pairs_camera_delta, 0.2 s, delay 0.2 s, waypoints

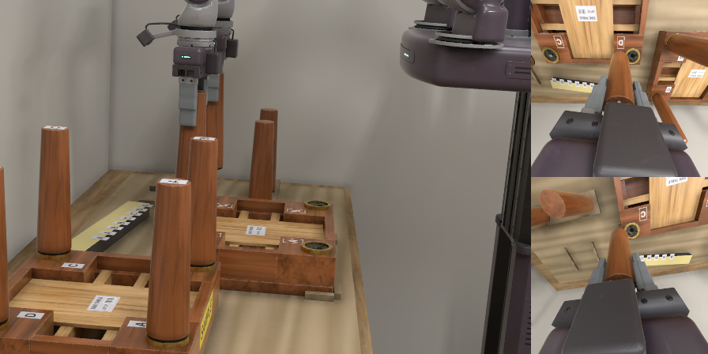R -108 -172 1832, -6 97 23, -7 22 -97, 45. L -127 -106 1545, -6 97 23, -23 21 -95, 45. Base. Camera 1391, 6 -97 -22

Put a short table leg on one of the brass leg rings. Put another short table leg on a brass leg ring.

R: position x=+0 y=-1 z=+0 rotation rx=-0.2 ry=-0.1 rz=+0.2 grip=-15 | L: position x=+0 y=-1 z=+0 rotation rx=-0.2 ry=+0.2 rz=+0.1 grip=-15 | base forward=+0 left=+47 turn_left=-0.1
